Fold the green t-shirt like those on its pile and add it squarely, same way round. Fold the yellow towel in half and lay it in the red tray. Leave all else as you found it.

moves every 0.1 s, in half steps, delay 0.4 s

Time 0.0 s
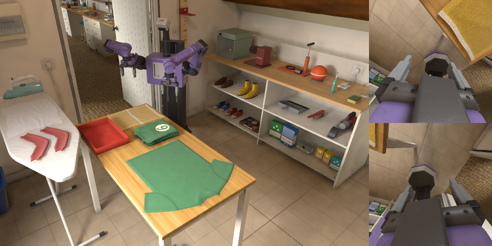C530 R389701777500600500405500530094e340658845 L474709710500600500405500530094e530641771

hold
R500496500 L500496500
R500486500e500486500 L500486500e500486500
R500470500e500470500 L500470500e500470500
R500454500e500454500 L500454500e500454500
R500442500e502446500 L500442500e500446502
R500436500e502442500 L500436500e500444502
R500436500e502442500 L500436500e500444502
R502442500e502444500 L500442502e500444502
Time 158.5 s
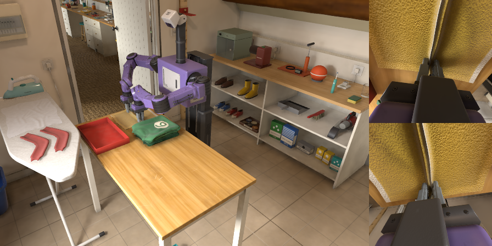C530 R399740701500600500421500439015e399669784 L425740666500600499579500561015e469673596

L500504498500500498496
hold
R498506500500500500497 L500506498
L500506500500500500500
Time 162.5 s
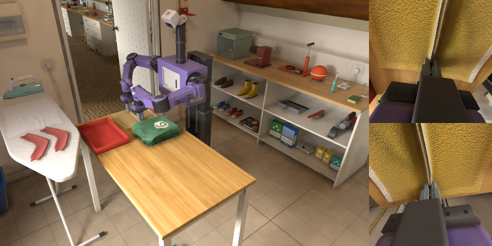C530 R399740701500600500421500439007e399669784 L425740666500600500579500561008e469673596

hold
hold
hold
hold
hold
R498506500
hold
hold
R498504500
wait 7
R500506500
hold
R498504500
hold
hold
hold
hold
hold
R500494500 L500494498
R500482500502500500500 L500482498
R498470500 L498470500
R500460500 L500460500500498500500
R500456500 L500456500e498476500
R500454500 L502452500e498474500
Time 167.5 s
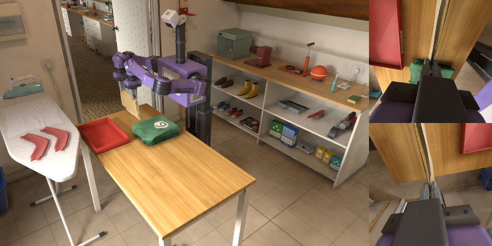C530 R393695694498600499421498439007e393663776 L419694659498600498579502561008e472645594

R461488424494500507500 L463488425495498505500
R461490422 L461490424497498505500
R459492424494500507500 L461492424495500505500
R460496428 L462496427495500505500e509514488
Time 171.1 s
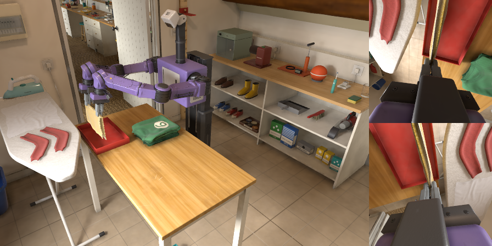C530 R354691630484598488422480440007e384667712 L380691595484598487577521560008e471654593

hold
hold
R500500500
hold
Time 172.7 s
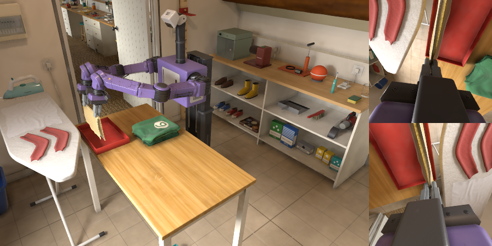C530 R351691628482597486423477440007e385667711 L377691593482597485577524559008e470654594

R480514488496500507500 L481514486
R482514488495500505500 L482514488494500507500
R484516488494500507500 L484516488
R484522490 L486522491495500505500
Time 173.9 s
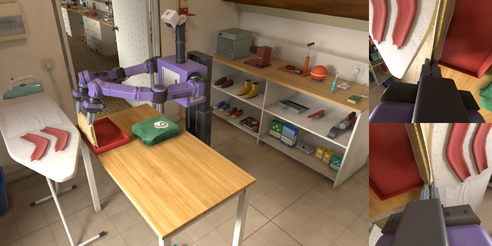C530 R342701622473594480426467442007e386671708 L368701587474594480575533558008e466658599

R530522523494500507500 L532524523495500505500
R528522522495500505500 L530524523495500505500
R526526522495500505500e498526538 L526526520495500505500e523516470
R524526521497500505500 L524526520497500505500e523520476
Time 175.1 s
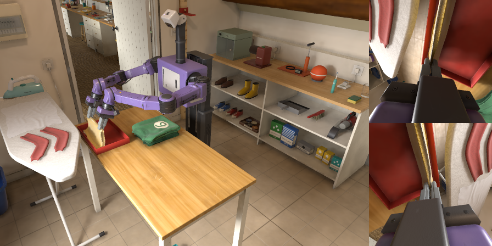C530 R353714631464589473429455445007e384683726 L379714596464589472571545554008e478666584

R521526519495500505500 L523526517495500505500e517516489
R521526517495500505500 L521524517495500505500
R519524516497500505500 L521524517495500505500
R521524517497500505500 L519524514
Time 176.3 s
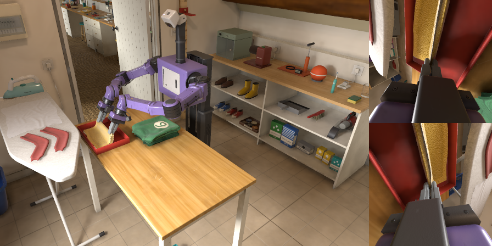C530 R364727639457584467434446448007e386690740 L390727604457584467566554551008e485671579

R512516511497500505500 L514516509497498503500
R510514510 L512516509497500503500
R509514508497502503500 L510514508497500503500
R507508506
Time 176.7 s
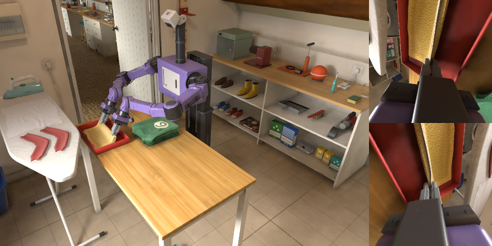C530 R366731641455583466435444449007e387692743 L393730606455582465565557550008e486673579

R503504503 L504504501
hold
hold
hold
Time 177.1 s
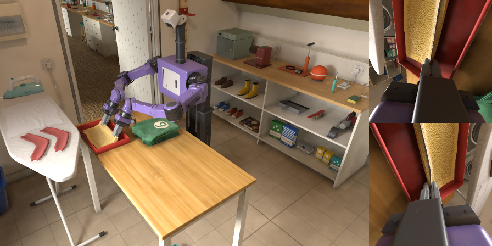C530 R368733642454581464436442450007e388693745 L395733608454581464564559549008e487674578

R502504502500500500500 L503502503
R505508503 L505506505
R507510506500500498500 L509510506500500498500
R507510506500500498507 L507512506502500498506
L505508503
R503504503500500500505 L503504503500500498505
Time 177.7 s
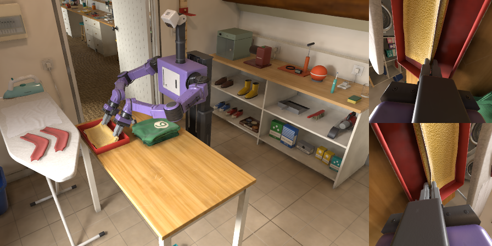C530 R368734643453581464436441450007e388693746 L395733608453581464564559549008e487675578

R504498501 L502498502
L502496502
R503494503 L503494503
R503492503 L505492503
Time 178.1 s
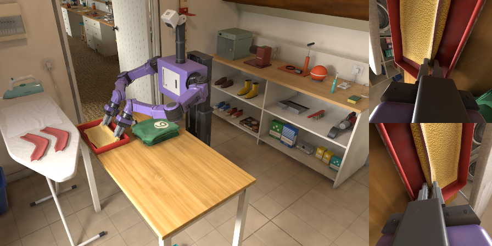C530 R369735643454582465435442450014e388693747 L396735609454582465565558550014e487675578

R507488506 L507488506
R510484508 L509484508
R512480511e501498506 L512480511e505496497
R514476511e501498506 L516476512e505496495
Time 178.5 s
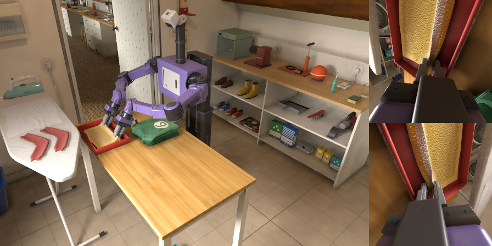C530 R370735644454582465435442450019e388693747 L397735609455582465565557550019e487675578

R518472512502500498500e499494506 L517472514502500498500
R521468515503500497505e497488505 L519468514503500497505
R521460517506500493500e493484503 L521460517505498495500
R523454519506500491508e492480500 L523454517506500493508
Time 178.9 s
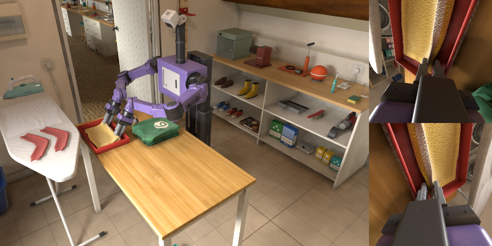C530 R371733645454581465436442450019e388692748 L398732610455582465565558550019e488673578

R523444519508500490500e489476496 L523446519508500490500
R523438517511500488508e486468491 L523438519509500488508
R521432515511500486500e485466485 L521432517511500486500
R519434514511500486500e485464483 L519434514511500486500
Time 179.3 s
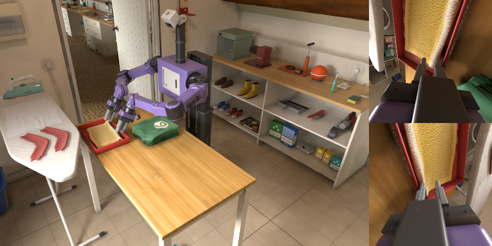C530 R375727647456583466434444449024e387691749 L401727613456583466566556551024e489671577

R514454509 L514454511
R507474506 L507476506
R502492502502500498500
hold
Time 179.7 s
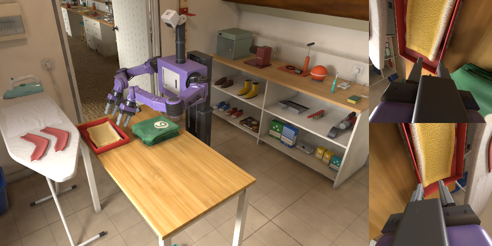C530 R378717650461587470431451447040e385686748 L405717616461587470569549553040e489666576

hold
L500500500
R503496503500500498504 L504494501500500498505
R506486511503500497500 L510484502503500497500
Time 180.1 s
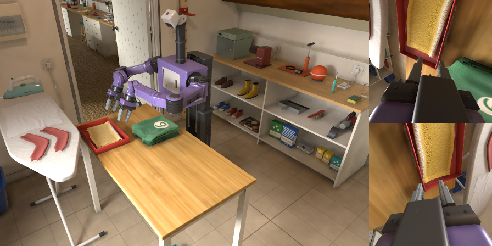C530 R380711652465590473429456445040e384683746 L407711617465590473571544555040e489662576

R510472521505500495507 L518472502506500493506
R513462527506500493500 L524462503506500491500
R518456530506500489507 L528454504508500490507e514472493
R517450534508500490500e496466511 L531450507508500490500e513472497
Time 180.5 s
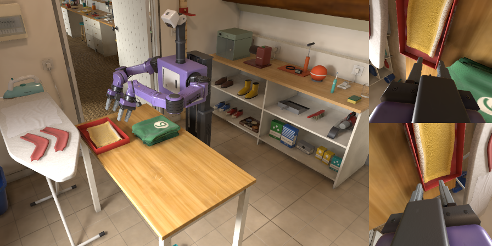C530 R380711652465590473429456445044e384682746 L407711617465590473571544555045e489662576

R519448537511500488509e494462509 L534446505509500488509e513468495
R520444539511500486500e496460511 L536446506509500488500e515464497
R522442541511500486508e495454513 L536442506509500486508e515460497
R522440541511500486500e499452516 L538442506511500486500e516460499
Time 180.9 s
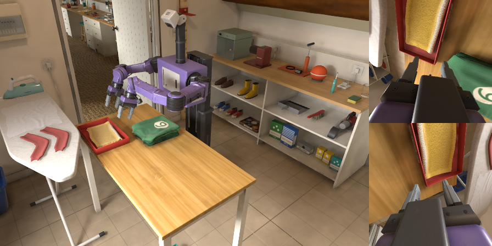C530 R382706656469592476427460444058e383678748 L410706617469592476573539556058e490658575

R522442541511500488508e499452516 L538442506511500486508e516462499
R520442541511500488500e501452516 L538442506511498488500e518460500
R520446539509500488506e503456515 L536444506509498488506e516462501
R519450537509500488500 L532448505509500488500
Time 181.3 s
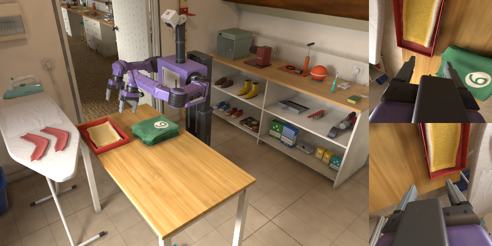C530 R385697662476595481425469442075e382671750 L416696618476595481575531558075e493652574

R516454532508502490505 L528454504508500490505
R513460527508500491500 L524462503506500491500
R510470521506500493500 L520472502506500493500
L512484502
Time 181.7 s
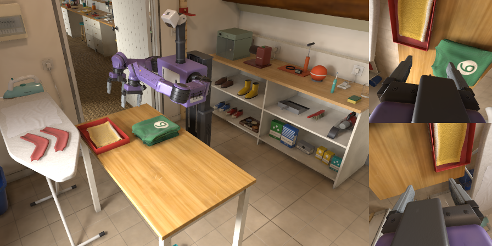C530 R389687669483598487423478440089e382663753 L423687619483598487577521560089e496645574

R503494505
hold
hold
hold
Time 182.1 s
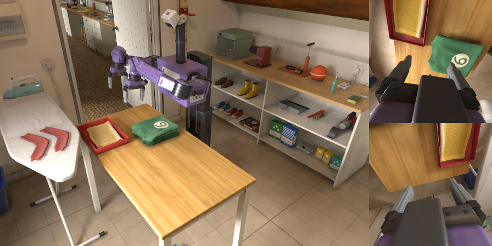C530 R392680674488599491422485439094e383657755 L427680620488599491578515561094e499640574

hold
hold
hold
hold
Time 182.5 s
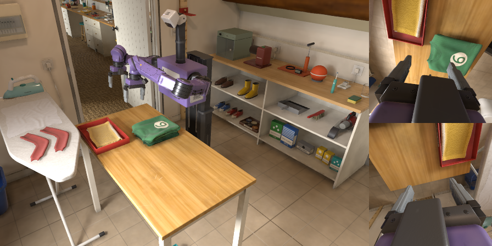C530 R392679674489599491422486439094e383657756 L427679620489599492578513561094e499640575

hold
hold
hold
hold
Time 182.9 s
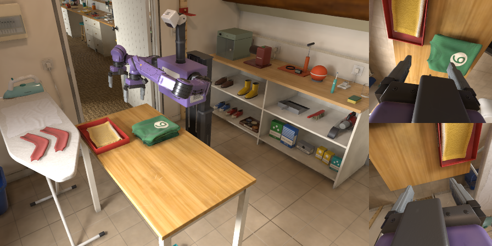C530 R392679674489599491422486439094e383657755 L427679620489599492578514561094e499640575

hold
hold
hold
hold
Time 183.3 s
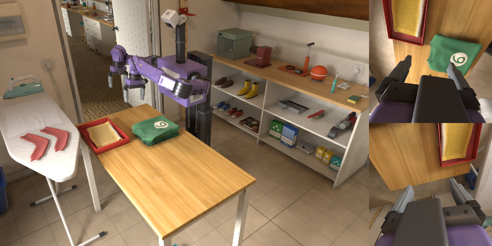C530 R392679674489599491422486439094e383657755 L427679620489599492578514561094e499640575

done
